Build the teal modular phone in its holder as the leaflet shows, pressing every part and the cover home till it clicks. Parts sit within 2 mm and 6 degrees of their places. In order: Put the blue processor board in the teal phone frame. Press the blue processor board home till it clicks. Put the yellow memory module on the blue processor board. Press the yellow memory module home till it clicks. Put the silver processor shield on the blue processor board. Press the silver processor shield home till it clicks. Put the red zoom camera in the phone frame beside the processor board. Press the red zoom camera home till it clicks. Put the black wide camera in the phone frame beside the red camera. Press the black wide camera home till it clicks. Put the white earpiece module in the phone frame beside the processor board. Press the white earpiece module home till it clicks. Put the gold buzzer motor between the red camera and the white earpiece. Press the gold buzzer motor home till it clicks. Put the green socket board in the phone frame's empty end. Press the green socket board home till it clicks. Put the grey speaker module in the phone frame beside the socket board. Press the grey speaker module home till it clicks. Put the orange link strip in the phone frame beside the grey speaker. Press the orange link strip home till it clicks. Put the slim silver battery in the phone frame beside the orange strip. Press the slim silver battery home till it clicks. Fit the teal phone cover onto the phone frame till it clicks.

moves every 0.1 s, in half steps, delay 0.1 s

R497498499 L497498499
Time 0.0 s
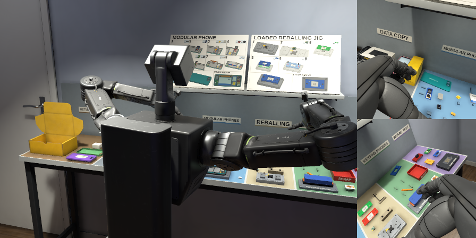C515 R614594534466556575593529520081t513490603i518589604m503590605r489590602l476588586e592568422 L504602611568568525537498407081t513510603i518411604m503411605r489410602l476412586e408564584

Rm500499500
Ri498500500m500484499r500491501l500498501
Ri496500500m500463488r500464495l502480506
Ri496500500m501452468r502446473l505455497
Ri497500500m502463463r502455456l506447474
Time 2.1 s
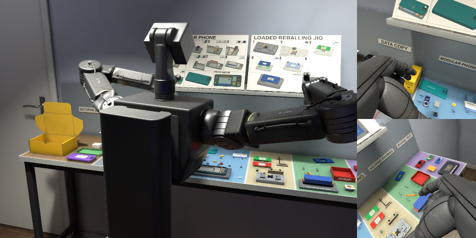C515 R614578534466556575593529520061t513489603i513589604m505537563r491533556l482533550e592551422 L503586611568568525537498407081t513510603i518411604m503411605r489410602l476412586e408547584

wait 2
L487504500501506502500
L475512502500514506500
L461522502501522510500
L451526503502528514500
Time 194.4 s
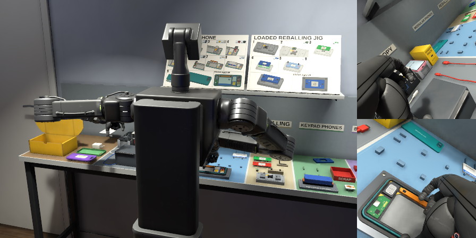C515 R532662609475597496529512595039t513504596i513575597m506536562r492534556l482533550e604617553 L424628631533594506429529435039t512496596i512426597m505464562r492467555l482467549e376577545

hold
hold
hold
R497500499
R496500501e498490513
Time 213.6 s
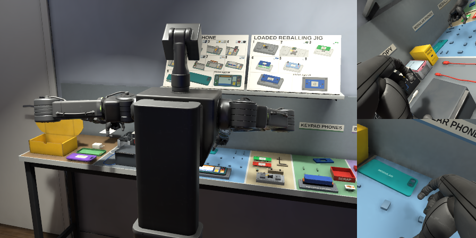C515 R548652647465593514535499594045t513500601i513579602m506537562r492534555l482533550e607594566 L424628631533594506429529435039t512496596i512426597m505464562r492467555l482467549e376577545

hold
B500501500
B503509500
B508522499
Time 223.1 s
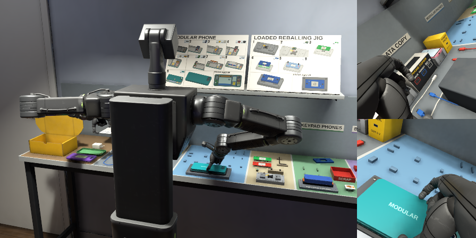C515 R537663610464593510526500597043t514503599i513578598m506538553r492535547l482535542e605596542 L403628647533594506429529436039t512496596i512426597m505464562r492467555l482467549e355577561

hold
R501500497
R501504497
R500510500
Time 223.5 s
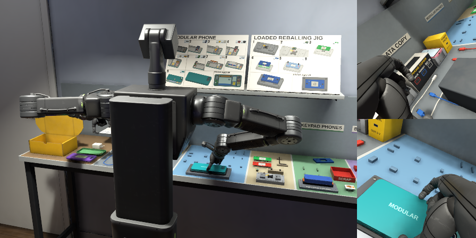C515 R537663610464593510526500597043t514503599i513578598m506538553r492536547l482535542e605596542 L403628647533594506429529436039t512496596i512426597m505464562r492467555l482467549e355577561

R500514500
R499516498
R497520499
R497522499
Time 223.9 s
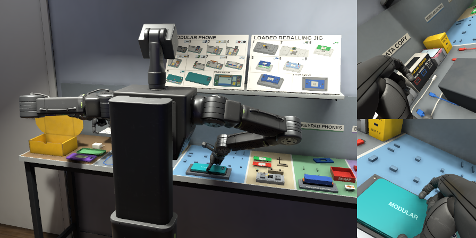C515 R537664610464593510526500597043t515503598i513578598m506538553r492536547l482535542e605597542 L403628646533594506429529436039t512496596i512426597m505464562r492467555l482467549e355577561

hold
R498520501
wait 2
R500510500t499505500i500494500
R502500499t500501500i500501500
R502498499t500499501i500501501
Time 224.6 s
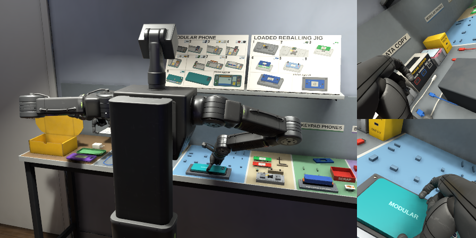C515 R537664609464593509526500597043t515503598i513578598m506538553r492536547l482535542e605597542 L403628646533594506429529436039t512496596i512426597m505464562r492467555l482467549e355577561

R500494500t500498503i500502503
R500486500i500504504
R499476498t501497505i500504504
R502460499t499492504i500504505m500499504r500499503l500498502
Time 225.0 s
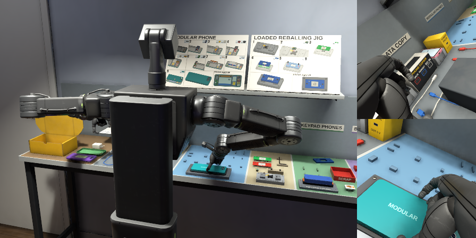C515 R537663610464593509526500597046t515501600i513581600m506538553r492536547l482535542e605597542 L403628647533594506429529436039t512496596i512426597m505464562r492467555l482467549e355577561

R503446503t501492503m500498506l500498504
R506430517t499495501i500503501m500499507r500498506l500499503
R509422529t498498500i500501500m500500505r500499503l500499505e508460510
R513422540m500500504e506458517
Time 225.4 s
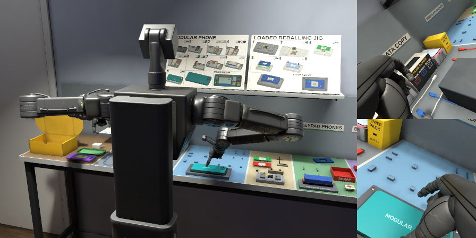C515 R537654611464593510526500597056t516493604i513586605m506536558r492535550l482533545e606593541 L403628647533594506429529436039t512496596i512426597m505464562r492467555l482467549e355577561

R513428546t498499500r500500502
R512440542i500499500
R512454536l501500501
R507472521r500500502l501500501
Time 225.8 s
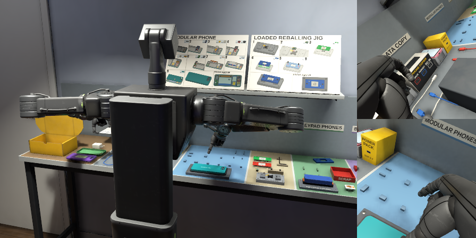C515 R539642619464593510526500597057t513492604i513587605m506536562r492534553l482533549e607586545 L403628647533594506429529436039t512496596i512426597m505464562r492467555l482467549e355577561

R505486509
hold
Rr500500501
hold
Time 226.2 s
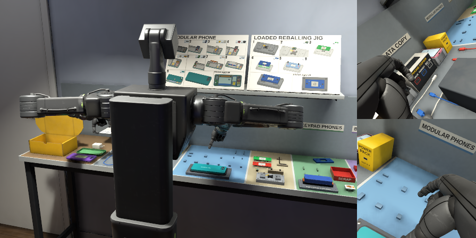C515 R540638622464593510526500597057t513492604i513586604m506536562r492534555l482532550e607585546 L403628647533594506429529436039t512496596i512426597m505464562r492467555l482467549e355577561

hold
hold
hold
R499502498
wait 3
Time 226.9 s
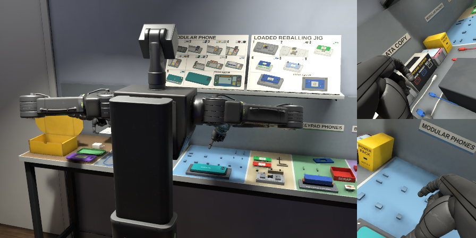C515 R540638622464593510526500597057t513492604i513586604m506536562r492534555l482532550e607585546 L403628647533594506429529436039t512496596i512426597m505464562r492467555l482467549e355577561

hold
hold
hold
hold
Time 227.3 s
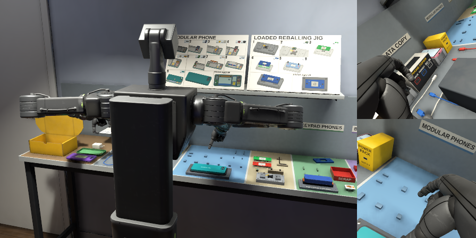C515 R540638622464593510526500597057t513492604i513586604m506536562r492534555l482532550e607585546 L403628647533594506429529436039t512496596i512426597m505464562r492467555l482467549e355577561

hold
hold
hold
hold
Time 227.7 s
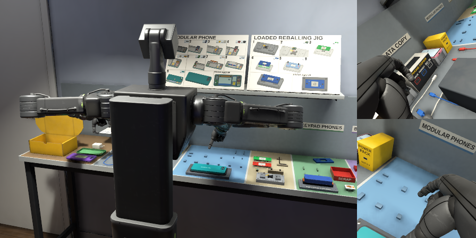C515 R540638622464593510526500597057t513492604i513586604m506536562r492534555l482532550e607585546 L403628647533594506429529436039t512496596i512426597m505464562r492467555l482467549e355577561

done
